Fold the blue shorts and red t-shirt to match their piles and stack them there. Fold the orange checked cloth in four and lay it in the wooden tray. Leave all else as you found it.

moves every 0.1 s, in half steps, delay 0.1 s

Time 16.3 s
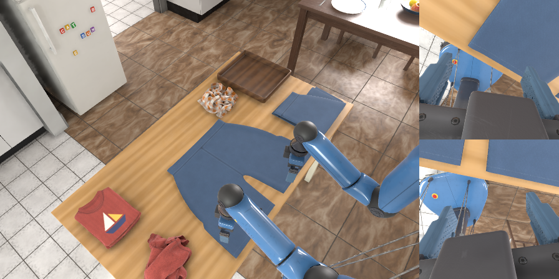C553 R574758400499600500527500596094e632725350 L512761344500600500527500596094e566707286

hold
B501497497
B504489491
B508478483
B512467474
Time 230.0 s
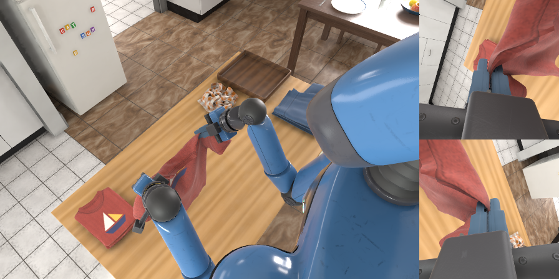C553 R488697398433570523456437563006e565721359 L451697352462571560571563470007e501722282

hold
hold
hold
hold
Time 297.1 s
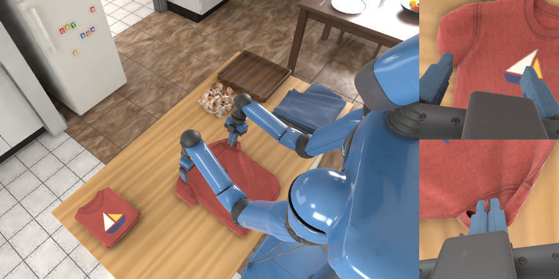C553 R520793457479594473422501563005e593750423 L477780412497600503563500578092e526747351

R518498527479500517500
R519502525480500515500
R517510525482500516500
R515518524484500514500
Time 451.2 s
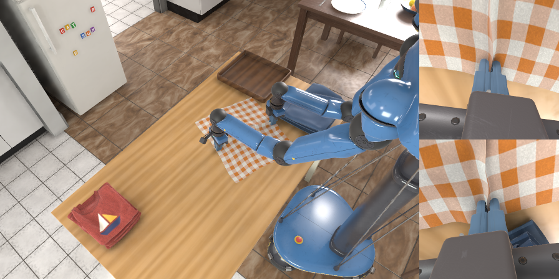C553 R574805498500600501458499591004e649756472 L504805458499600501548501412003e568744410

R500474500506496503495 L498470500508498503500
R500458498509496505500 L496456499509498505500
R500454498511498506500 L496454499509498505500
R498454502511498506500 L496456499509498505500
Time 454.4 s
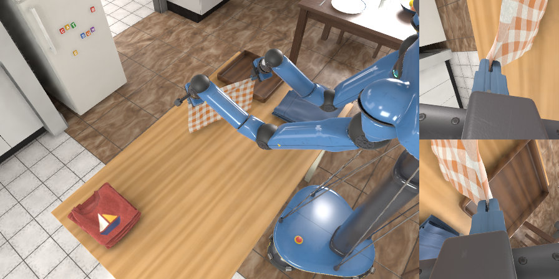C553 R546749522477585547461448576003e625744477 L473749486477585547539552424003e550727417

R494502511 L495502509
R500498502
hold
hold
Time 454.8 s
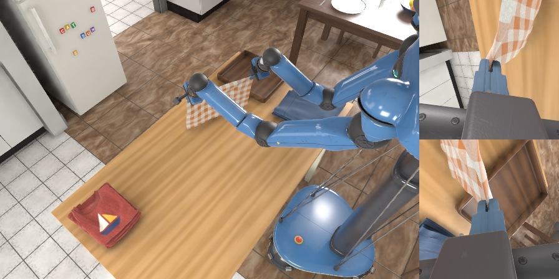C553 R545750525476585547461448576003e624743478 L472750488476585547539552424003e549725418

hold
hold
hold
hold
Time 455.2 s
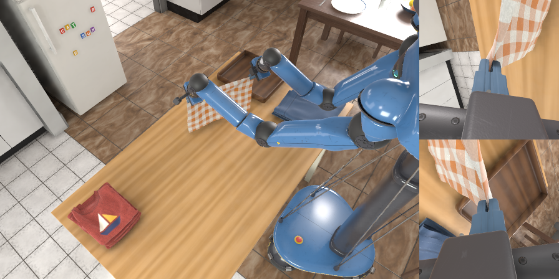C553 R545750525476585547461448576003e624743478 L472750488476585547539552424003e549725418

hold
hold
hold
hold
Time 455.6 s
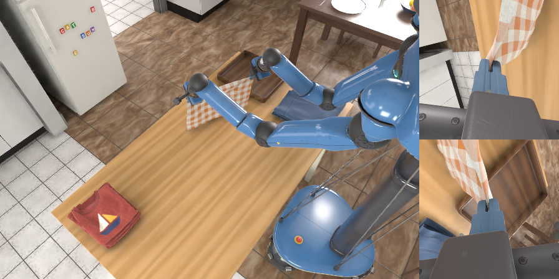C553 R545750525476585547461448576003e624743478 L472750488476585547539552424003e549725418

hold
hold
hold
hold
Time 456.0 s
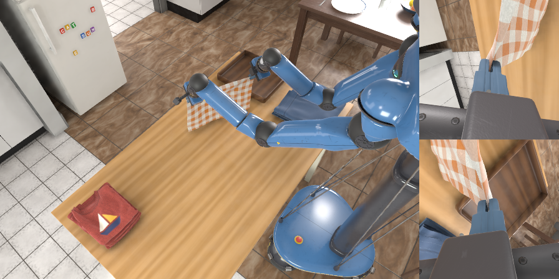C553 R545750525476585547461448576003e624743478 L472750488476585547539552424003e549725418

hold
hold
hold
hold
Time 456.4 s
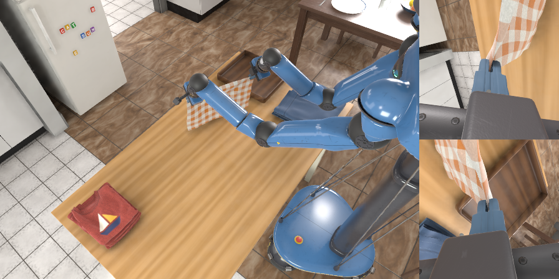C553 R545750525476585547461448576003e624743478 L472750488476585547539552424003e549725418

hold
hold
hold
hold
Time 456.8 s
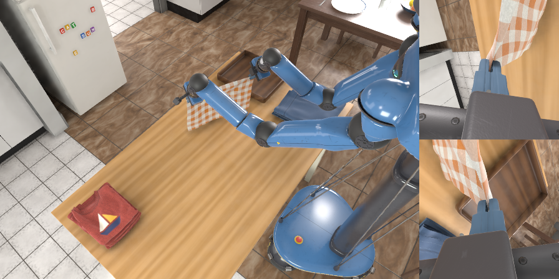C553 R545750525476585547461448576003e624743478 L472750488476585547539552424003e549725418

hold
hold
hold
hold
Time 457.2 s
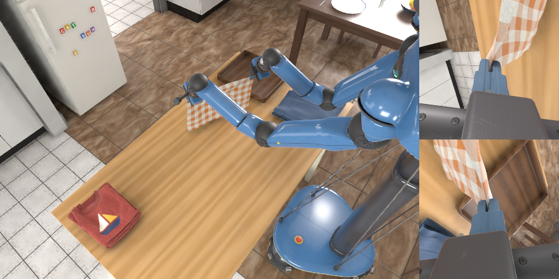C553 R545750525476585547461448576003e624743478 L472750488476585547539552424003e549725418

hold
R503506496 L502506498
R503512492 L505514493500502502500
R506516487 L508518487
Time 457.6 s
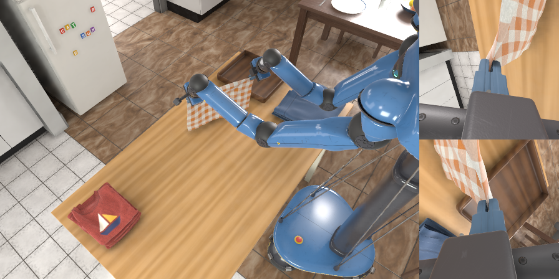C553 R545751524476585547461448576003e624743478 L473751487476585547539552424003e550725418

R510518483502500502500 L509520481502500500500
R513518478 L511518477502500500500
R514514474502502500500 L514516474502500502500
R514512472 L514512472
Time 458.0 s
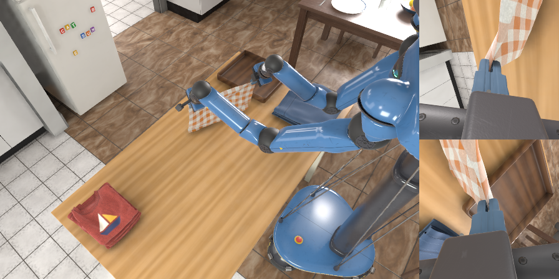C553 R547755520476585547462447575003e628746476 L475755483476584548538554425003e552730415

R514512472502500500500 L514512472502500500500
R514514474 L514514474
R514514476504500503500 L514516476502500500500
R514518476 L514516476504500503500
